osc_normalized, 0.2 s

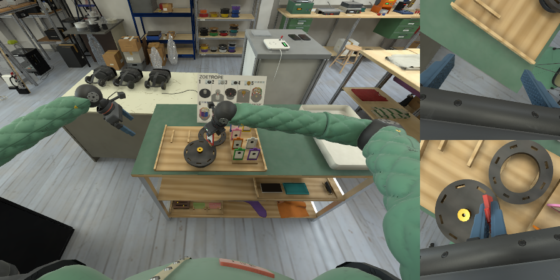R 704 8 159, 32 29 -90, 67 -74 0, 5. L 722 392 194, 16 -41 -90, -93 -37 0, 110. Base. Head 0 48. Camera 143 4 743, 66 0 -75, 1 -100 0

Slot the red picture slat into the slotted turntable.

[0.002, -0.004, -0.004, 0.000, 0.000, 0.000, 1.00, 0.000, 0.000, 0.000, 0.000, 0.000, 0.000, -1.00, 0.000, 0.000, 0.000, 0.000, 0.000]
